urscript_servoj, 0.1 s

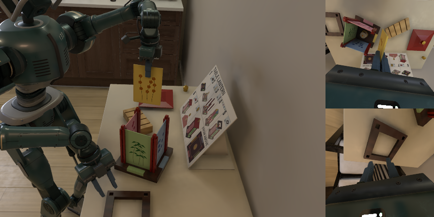R joints 87 51 -99 97 -109 62 -102, 554 -245 126, 38 6 -93, 39 89 22, 36. L joints 116 29 -96 85 -67 99 -105, 478 127 352, -2 1 -100, -31 95 1, 2. Torso joints 414. Base. Camera 981 -742 895, -37 73 -57, 88 48 5
servoj([1.5183, 0.8913, -1.7198, 1.6994, -1.8963, 1.0896, -1.7851]) # right
rq_move(171) # right
servoj([2.0247, 0.5072, -1.6811, 1.4893, -1.1764, 1.7298, -1.8359]) # left
rq_move(250) # left
set_torso([0.414])
set_base([0.000, 0.000, 0.0000])

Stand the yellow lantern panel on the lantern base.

servoj([1.5167, 0.8909, -1.7202, 1.6983, -1.8965, 1.0877, -1.7856]) # right
servoj([2.0085, 0.3796, -1.6782, 1.2946, -1.1970, 1.7365, -2.0410]) # left
rq_move(254) # left
set_base([0.000, 0.000, 0.0001])
